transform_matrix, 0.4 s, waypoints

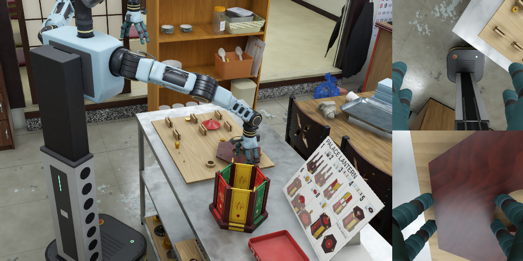R 406 -593 36, 1 0 -100, 57 82 1, 66, tips 19 -34 130, 19 49 132, -19 49 132, -19 -33 131. L 441 92 442, 0 0 -100, 0 -100 0, 112, tips 19 66 131, 19 -66 131, -19 -66 131, -19 66 131. Base. Camera -1048 -1258 1126, 72 47 -52, 57 -82 5
right matrix: -0.825 0.566 0.007 0.406 0.566 0.825 0.003 -0.593 -0.004 0.007 -1.000 0.036; gripper: 0.066; thumb: 0.019 -0.034 0.130; index: 0.019 0.049 0.132; middle: -0.019 0.049 0.132; ring: -0.019 -0.033 0.131
left matrix: 1.000 0.000 -0.002 0.441 0.000 -1.000 0.002 0.092 -0.002 -0.002 -1.000 0.442; gripper: 0.112; thumb: 0.019 0.066 0.131; index: 0.019 -0.066 0.131; middle: -0.019 -0.066 0.131; ring: -0.019 0.066 0.131
base: 0.000 0.000 0.000

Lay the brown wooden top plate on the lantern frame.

right matrix: -0.833 0.553 0.005 0.405 0.553 0.833 -0.002 -0.594 -0.006 0.001 -1.000 0.041; gripper: 0.050; thumb: 0.019 -0.022 0.128; index: 0.019 0.026 0.131; middle: -0.019 0.022 0.129; ring: -0.019 -0.010 0.125
left matrix: 1.000 0.001 -0.001 0.441 0.001 -1.000 0.001 0.092 -0.001 -0.001 -1.000 0.442
